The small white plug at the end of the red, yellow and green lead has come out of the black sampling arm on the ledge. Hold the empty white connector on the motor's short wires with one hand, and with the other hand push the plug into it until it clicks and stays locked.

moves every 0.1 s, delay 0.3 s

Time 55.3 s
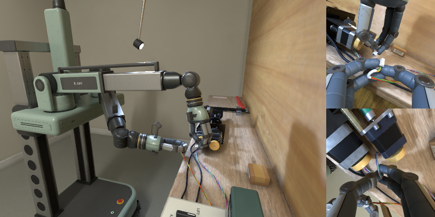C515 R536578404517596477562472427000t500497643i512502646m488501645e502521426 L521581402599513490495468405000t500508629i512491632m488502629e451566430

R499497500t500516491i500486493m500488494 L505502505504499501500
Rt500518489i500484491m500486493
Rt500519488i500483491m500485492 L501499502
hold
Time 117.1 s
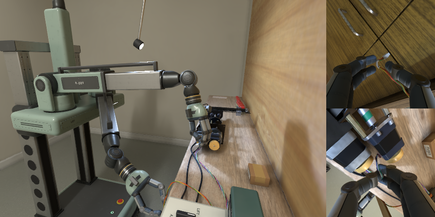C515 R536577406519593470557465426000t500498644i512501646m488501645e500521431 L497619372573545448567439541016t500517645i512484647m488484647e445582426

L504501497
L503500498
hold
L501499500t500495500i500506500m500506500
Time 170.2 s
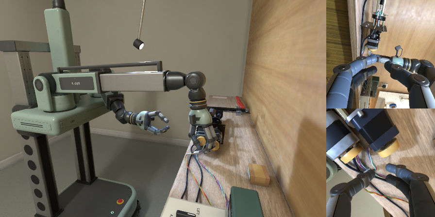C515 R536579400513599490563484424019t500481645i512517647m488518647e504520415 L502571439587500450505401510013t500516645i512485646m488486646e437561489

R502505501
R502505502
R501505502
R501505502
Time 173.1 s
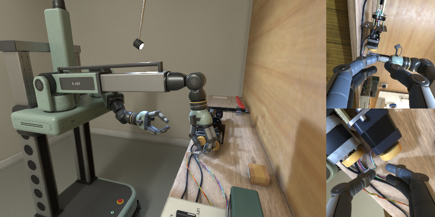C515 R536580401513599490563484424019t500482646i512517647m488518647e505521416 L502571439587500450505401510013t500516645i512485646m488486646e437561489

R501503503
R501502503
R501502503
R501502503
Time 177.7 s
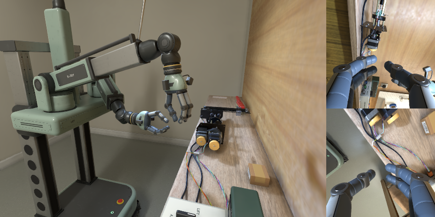C515 R513549397513599490563484424019t500481646i512517647m488518647e483495414 L502571439587500450505401510013t500516645i512485646m488486646e437561489

hold
hold
hold
hold
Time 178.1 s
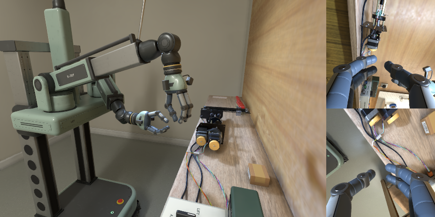C515 R513549397513599490563484424019t500481646i512517647m488518647e483495414 L502571439587500450505401510013t500516645i512485646m488486646e437561489

done
